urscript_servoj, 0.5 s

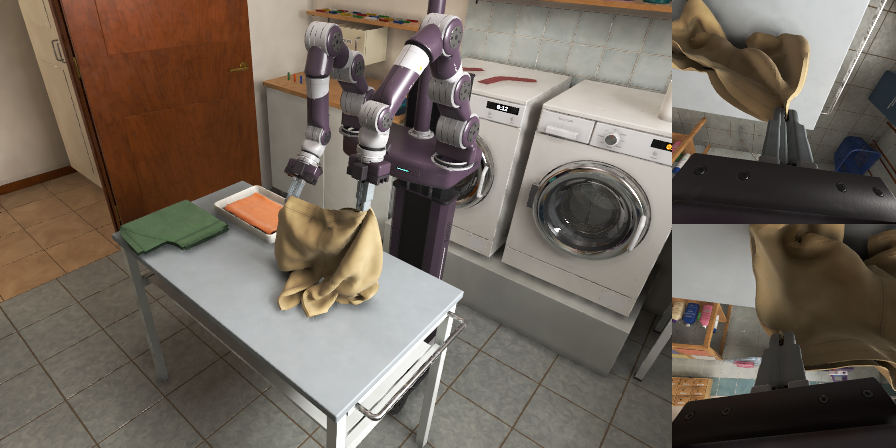R joints -9 34 8 140 1 -43 -13, 454 -128 1044, 66 9 -74, -30 94 -15, 3. L joints -3 31 -14 114 -1 41 4, 479 167 1157, 14 0 -99, 0 100 0, 3. Torso joints 830. Base. Camera 1279 760 1727, -64 -55 -54, -66 75 2
servoj([-0.1609, 0.5851, 0.1399, 2.4372, 0.0195, -0.7547, -0.2280]) # right
rq_move(246) # right
servoj([-0.0571, 0.5449, -0.2485, 1.9947, -0.0154, 0.7140, 0.0676]) # left
rq_move(246) # left
set_torso([0.830])
set_base([0.000, 0.000, 0.0000])

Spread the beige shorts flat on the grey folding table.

servoj([-0.1438, 0.5166, 0.0398, 2.3865, -0.0296, -0.3799, -0.4649]) # right
rq_move(255) # right
servoj([-0.0567, 0.5458, -0.2490, 1.9930, -0.0149, 0.7163, 0.0667]) # left
rq_move(240) # left
